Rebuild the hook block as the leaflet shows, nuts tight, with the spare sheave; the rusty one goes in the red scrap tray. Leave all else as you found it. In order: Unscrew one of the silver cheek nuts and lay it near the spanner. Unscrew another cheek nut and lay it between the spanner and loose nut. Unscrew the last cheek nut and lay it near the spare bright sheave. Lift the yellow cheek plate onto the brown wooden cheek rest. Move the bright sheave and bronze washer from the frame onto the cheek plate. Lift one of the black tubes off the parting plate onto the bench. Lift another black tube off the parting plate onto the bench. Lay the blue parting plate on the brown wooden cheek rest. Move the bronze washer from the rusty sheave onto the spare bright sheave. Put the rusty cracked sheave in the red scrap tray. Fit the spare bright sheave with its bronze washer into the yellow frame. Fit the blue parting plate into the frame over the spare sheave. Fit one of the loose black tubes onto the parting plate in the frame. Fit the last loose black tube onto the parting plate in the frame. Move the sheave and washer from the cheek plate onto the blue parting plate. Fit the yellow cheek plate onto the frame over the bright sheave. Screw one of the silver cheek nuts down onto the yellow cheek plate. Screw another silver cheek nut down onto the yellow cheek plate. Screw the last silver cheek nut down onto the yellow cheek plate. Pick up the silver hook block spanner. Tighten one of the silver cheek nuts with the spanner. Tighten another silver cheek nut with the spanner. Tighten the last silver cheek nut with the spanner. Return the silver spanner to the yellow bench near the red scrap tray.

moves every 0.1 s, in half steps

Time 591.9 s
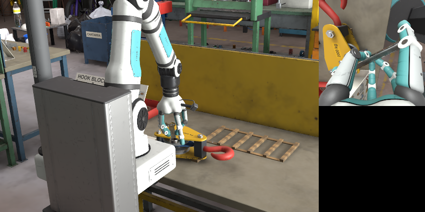C521 R503671622501600500400501491017t500484647i591471645m510514645r490514646l400467640e477532559

R480546479499476502500
R493540491
R501530498
R501522498m497487494r504486493
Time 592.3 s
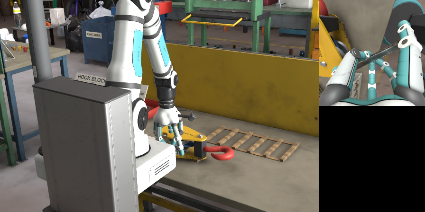C521 R500680620500600500402500481017t500484647i591471645m510514646r490514646l400467640e478534565

R502510497
hold
hold
hold
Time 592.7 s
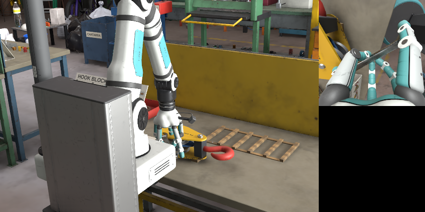C521 R500682620500600500402500481017t500484647i591471645m510514646r490514646l400467640e479535567

hold
R496498500501502498500
R491498504
R494498506
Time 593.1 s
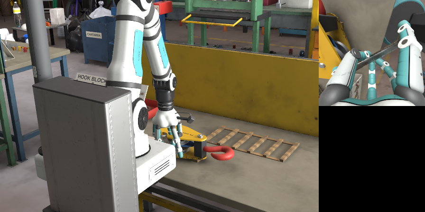C521 R499682621501600500402501482017t500484647i591471645m510514646r490514646l400467640e479535567

R501498505
R510498506500496500500
R516496508500490500500
R521496508500486500500
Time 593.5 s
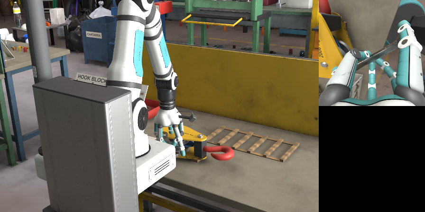C521 R501681623501600500403501477017t500484647i591471645m510514646r490514646l400467640e479535568

R521498508500484500500
R523498509502480501500
R523498509502478501500
R523498509500478500500r502486493
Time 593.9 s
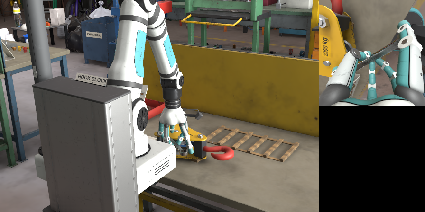C521 R506682625500600500407500463017t500484647i591471645m510514646r490514646l400467640e482536570

R523498512500478500500
R522496513500478500500
R521496512500478500500
R517498510501480498500
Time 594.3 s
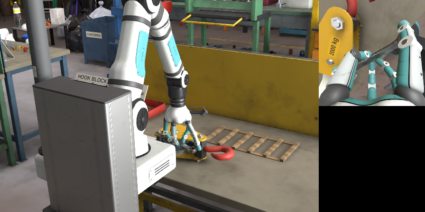C521 R510682628500600500415500448018t500484647i591471645m511514646r490514646l400467640e484537572

R513498510501484498500
R505498508500490500500
R498498503
R493498503500498500500
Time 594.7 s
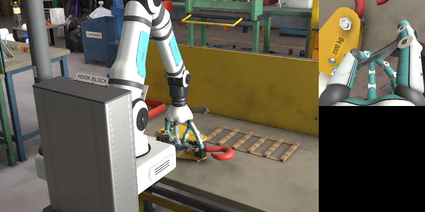C521 R511682630500600500418500442018t500484647i591471645m511514646r490514646l400467640e485538574

R492496502
R492496502
R492498502502498501500
R492498505
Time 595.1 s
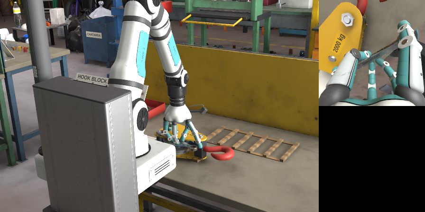C521 R510682631500600500419500441018t500484647i591471645m511514646r490514646l400467640e484538574

R493498503500500500500
hold
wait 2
Rt500518489i501499499l497499497
R498496499i492502503
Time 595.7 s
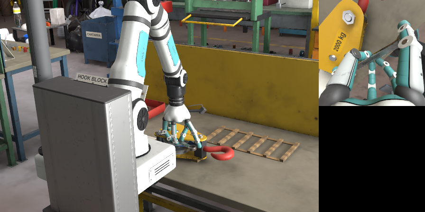C521 R509682632500600500419500441018t500484647i591471645m511514646r490514646l400467640e484538574

hold
Ri491503504
Ri493502502l496499497
hold
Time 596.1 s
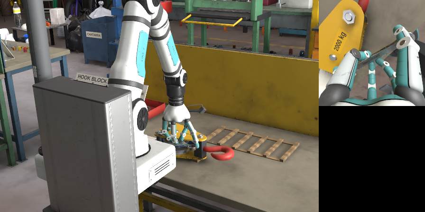C521 R509681632500600500419500441018t500484647i580474649m511514646r490514646l402468641e484538574

Ri496501501l496499497
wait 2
Ri498501500
Ri492503502
Ri492503502
Ri492503502
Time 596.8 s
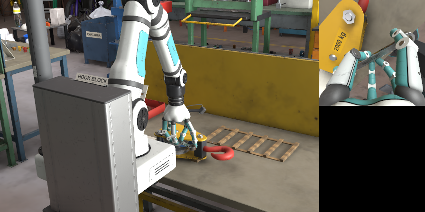C521 R509682632500600500419500441018t500484647i572476651m511514646r490514646l402468641e484538574

hold
Ri496501500
hold
hold
hold
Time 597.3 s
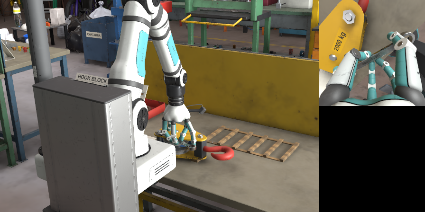C521 R509682632500600500419500441018t500484647i566478651m511514646r490514646l402468641e484538574

R498498496500508500500i494502499l494498495
R495498492500514500500
R495498492500514500500i494502499
R494496494502514501500i494502499l494498495
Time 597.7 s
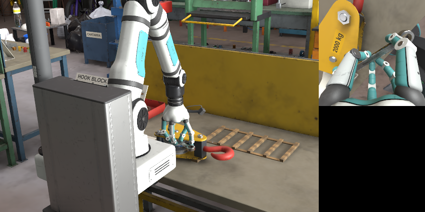C521 R508682631501600500414500449018t500484647i560480650m511513646r491514646l400468640e483538574

R491498492502514501500i494503499l494498495
R488498488500516500500
R486498489500520500500
R482496487500522500500
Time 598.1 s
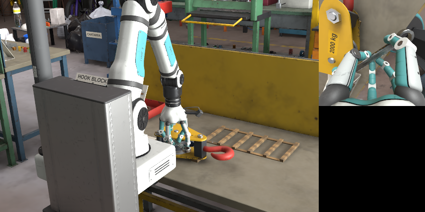C521 R505682629500600500408501460018t500484647i557479649m511513646r491515646l399467639e482537573

R479496485500526500500
R474498485500528500500
R470498484499530502500l494498495
R467498485499532502500m495489494
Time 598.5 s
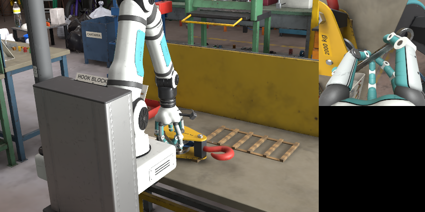C521 R500681627501600500402501479017t500483647i556477649m511512646r491514646l399467639e480536571

R466498487499534502500i498506500l494498495
R465498488500536500500l494498495
R464498490500536500500i499507500l494498495
R463498492501536503500l494498495
